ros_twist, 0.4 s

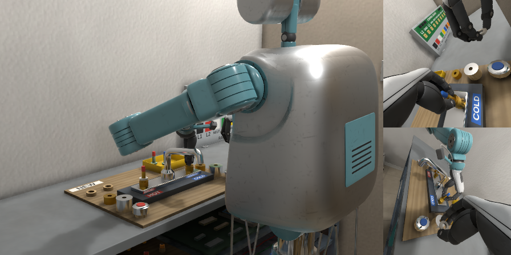R 347 -198 136, 0 0 -100, 70 71 0, 19, tips 15 30 124, 24 63 126, 6 64 125. L 439 -61 81, 0 0 -100, -69 72 0, 6, tips 14 -36 124, 24 -57 125, 6 -56 124. Base. Camera -546 1053 546, 64 -73 -23, -75 -66 0

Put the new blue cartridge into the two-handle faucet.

right_twist: {linear: {x: 0.002, y: 0.002, z: 0.000}, angular: {x: 0.00, y: 0.00, z: 0.00}}
right_gripper: {position: 0.004}
right_thumb: {thumb_x: 0.000, thumb_y: 0.000, thumb_z: 0.000}
right_index: {index_x: 0.000, index_y: 0.000, index_z: 0.000}
right_middle: {middle_x: 0.000, middle_y: 0.000, middle_z: 0.000}
left_twist: {linear: {x: 0.002, y: 0.002, z: 0.088}, angular: {x: 0.00, y: 0.00, z: 0.00}}
left_gripper: {position: 0.020}
left_thumb: {thumb_x: 0.000, thumb_y: 0.023, thumb_z: 0.001}
left_index: {index_x: 0.001, index_y: -0.022, index_z: 0.001}
left_middle: {middle_x: 0.000, middle_y: -0.021, middle_z: 0.001}
cmd_vel: {linear: {x: 0.000, y: 0.000}, angular: {z: 0.000}}
